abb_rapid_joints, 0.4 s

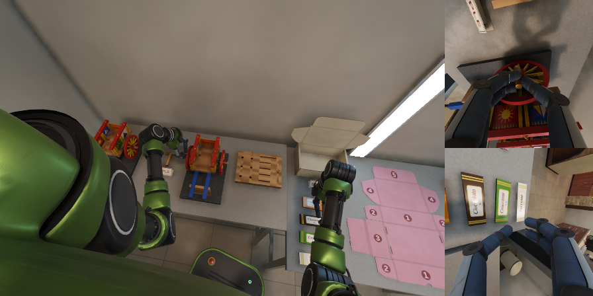R joints -3 9 88 0 -98 155, 443 -237 960, -57 -31 -76, -67 -36 65, 20, tips 0 -19 146, 12 18 146, -12 18 147. L joints 38 3 93 37 -68 143, 483 413 946, 6 -24 -97, 100 2 6, 3, tips 0 12 146, 12 -5 146, -12 -11 146. Torso joints 794. Base. Head 25 57. Camera 97 30 1786, 49 23 -84, 42 -91 0
T_ROB_R: MoveAbsJ [-3.3,9.3,87.8,0.0,-97.5,155.0], vmax, fine, tool0;
T_ROB_R: g_MoveTo 20.4;
T_ROB_R: Set_thumb [0.0,-19.3,145.8];
T_ROB_R: Set_index [11.5,17.9,146.5];
T_ROB_R: Set_middle [-11.5,18.4,146.7];
T_ROB_L: MoveAbsJ [37.5,2.5,93.2,36.8,-68.2,142.6], vmax, fine, tool0;
T_ROB_L: g_MoveTo 2.6;
T_ROB_L: Set_thumb [0.0,11.8,145.5];
T_ROB_L: Set_index [11.5,-5.2,145.5];
T_ROB_L: Set_middle [-11.5,-10.6,146.3];
Set_torso [793.6];
Set_base [0.0,0.0,0.0];
Set_head [24.9,57.3];

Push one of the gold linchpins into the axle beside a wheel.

T_ROB_R: g_MoveTo 20.6;
T_ROB_R: Set_thumb [0.0,-19.6,145.0];
T_ROB_R: Set_index [11.5,18.1,146.9];
T_ROB_R: Set_middle [-11.5,18.3,146.7];
T_ROB_L: MoveAbsJ [37.5,2.5,92.7,36.9,-67.7,142.3], vmax, fine, tool0;
T_ROB_L: g_MoveTo 0.0;
T_ROB_L: Set_thumb [0.0,9.6,144.7];
T_ROB_L: Set_index [11.5,-5.5,145.6];
T_ROB_L: Set_middle [-11.5,-5.9,144.4];
Set_base [0.0,-0.1,0.0];
